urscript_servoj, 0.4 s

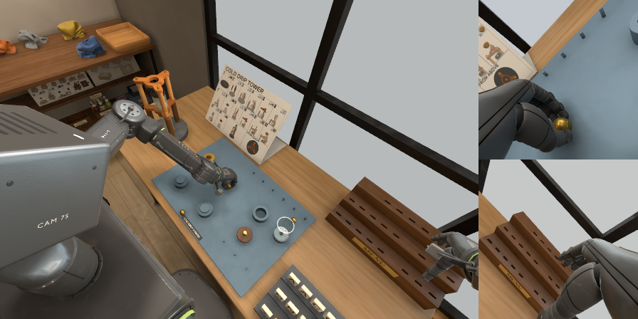R joints 132 80 -119 98 -93 66 -162, 519 -443 335, 0 0 -100, 100 0 0, 81, tips 13 -10 103, 18 89 104, 3 90 105, -11 90 102, -24 88 86. L joints 79 41 -117 108 25 -52 89, 498 129 22, 0 1 -100, -98 19 0, 13, tips 13 -26 104, 20 -51 105, 5 -53 105, -8 -34 54, -18 -33 49. Torso joints 751. Base. Camera 141 -205 820, 48 39 -78, 66 -75 3
servoj([2.3002, 1.3958, -2.0789, 1.7032, -1.6159, 1.1472, -2.8281]) # right
rq_move(0) # right
set_thumb([0.013, -0.010, 0.103]) # right
set_index([0.018, 0.089, 0.104]) # right
set_middle([0.003, 0.090, 0.105]) # right
set_ring([-0.011, 0.090, 0.102]) # right
set_little([-0.024, 0.088, 0.086]) # right
servoj([1.3738, 0.7200, -2.0396, 1.8909, 0.4450, -0.9088, 1.5479]) # left
rq_move(215) # left
set_thumb([0.013, -0.026, 0.104]) # left
set_index([0.020, -0.051, 0.105]) # left
set_middle([0.005, -0.053, 0.105]) # left
set_ring([-0.008, -0.034, 0.054]) # left
set_little([-0.018, -0.033, 0.049]) # left
set_torso([0.751])
set_base([0.000, 0.000, 0.0000])

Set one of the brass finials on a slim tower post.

servoj([1.3974, 0.7345, -2.0363, 1.9150, 0.4688, -0.9181, 1.5329]) # left
rq_move(255) # left
set_thumb([0.014, -0.036, 0.101]) # left
set_index([0.019, -0.047, 0.103]) # left
set_middle([0.005, -0.048, 0.104]) # left
set_ring([-0.008, -0.034, 0.051]) # left
set_little([-0.017, -0.033, 0.047]) # left
